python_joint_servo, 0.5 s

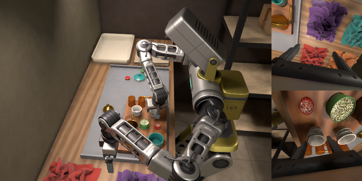R joints 94 11 -113 126 -95 95 10, 268 -97 96, 11 -42 -90, 97 26 0, 68. L joints 108 67 -96 103 -81 99 -144, 420 340 252, 0 0 -100, 0 100 0, 110. Torso joints 372. Base. Camera 274 881 1063, 8 -76 -65, -99 -10 0
right.servo_j([1.642, 0.187, -1.978, 2.194, -1.664, 1.651, 0.180])
right.gripper.move(0.068)
left.servo_j([1.885, 1.177, -1.681, 1.793, -1.414, 1.719, -2.519])
left.gripper.move(0.110)
torso.move(0.372)
base.move(0.000, 0.000, 0.000)

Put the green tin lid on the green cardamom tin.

right.servo_j([1.752, 0.530, -1.967, 2.366, -1.668, 1.634, 0.031])
right.gripper.move(0.072)
